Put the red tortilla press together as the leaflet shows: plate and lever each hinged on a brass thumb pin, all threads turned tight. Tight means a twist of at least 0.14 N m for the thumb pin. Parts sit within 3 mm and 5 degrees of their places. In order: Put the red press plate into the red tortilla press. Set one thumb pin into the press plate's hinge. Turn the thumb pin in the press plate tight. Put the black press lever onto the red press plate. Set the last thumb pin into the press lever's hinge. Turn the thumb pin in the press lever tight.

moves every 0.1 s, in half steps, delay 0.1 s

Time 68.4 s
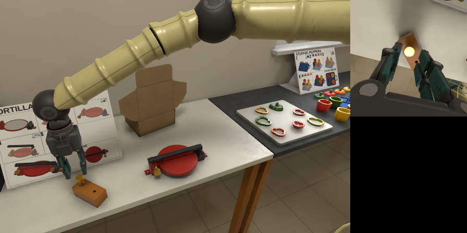C533 R416625363500600500593500537036e523518388

R500500502
hold
hold
R500518500
R500534502
R502542502e499536496
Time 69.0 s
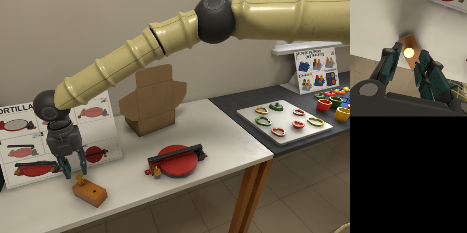C533 R417628364500600500593500537036e523521387

R500536502
R500522502
R500506500
hold
R502498500500500500477
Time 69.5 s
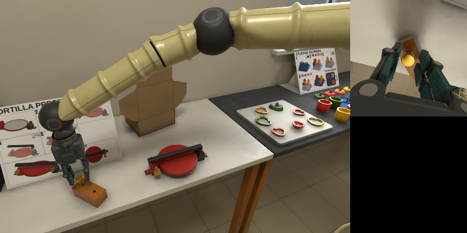C533 R416634364500600500593500537036e523526386

hold
hold
hold
hold
hold
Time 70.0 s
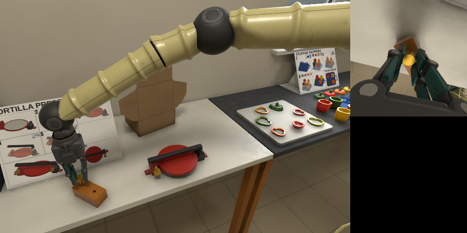C533 R417634364500600500593500537022e523526386

hold
R500480498
R500456498
R502424500502500502500
R510404500504500501500
R537414503513500504500e520406543
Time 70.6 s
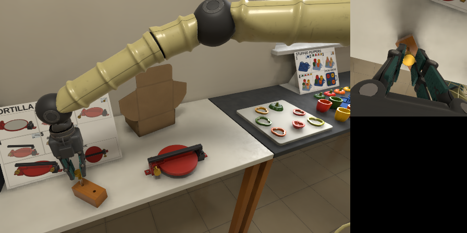C533 R417626364499600500593500537022e524518389

R567442508522500508500
R593474509531500512500
R610494510537500513500e524390510
R622506511543500512500e515402483
R627506513545500514500e509406460
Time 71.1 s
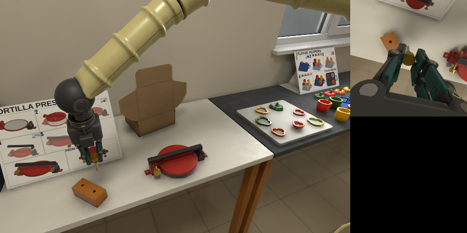C533 R436613366489597523593502537022e531489398

R627510513546500516500e499422439
R627512513546502516500e490446427
R625518513546502516500e480472416
R624522511546502516500e473496410
R622526509544502516500e468518404
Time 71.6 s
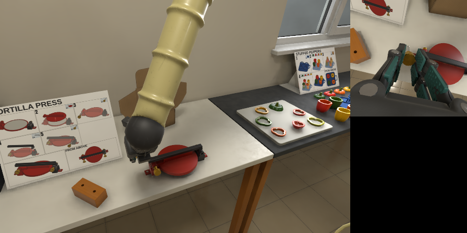C533 R474617371474574562593501538022e529471378

R620530510544502516500e463542399
R622536509546500516500e458572398
R622540509546500516500e459596400
R620544508544502516500e463618401
R620546508544502516500e469634412
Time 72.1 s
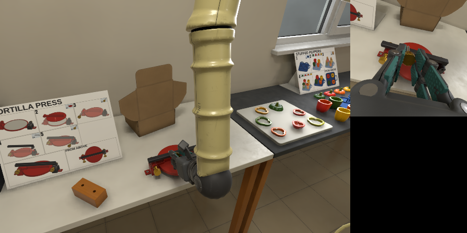C533 R507626374465539585593501538022e519491352

R618546508544500516500e479650423
R612548509541500515500e489656429
R587556510533500512500e502640422
R557564512522502508500e509614429
R526558509511502504500
